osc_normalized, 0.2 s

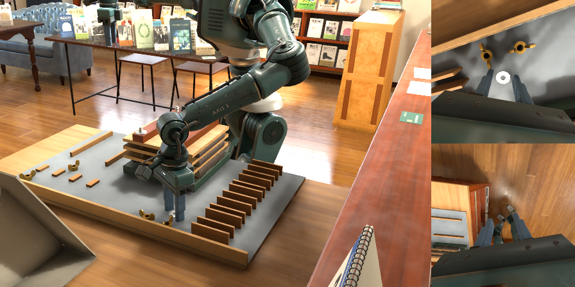R 389 -284 264, 0 0 -100, -51 -86 0, 42. L 426 507 24, 0 0 -100, 16 -99 0, 42. Base. Camera 705 1350 603, -37 -83 -42, -91 40 2

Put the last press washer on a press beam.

[0.000, 0.000, 0.000, 0.000, 0.000, 0.000, 0.24, 0.000, -0.001, -0.003, 0.000, 0.000, 0.000, 0.31, 0.000, 0.000, 0.000]
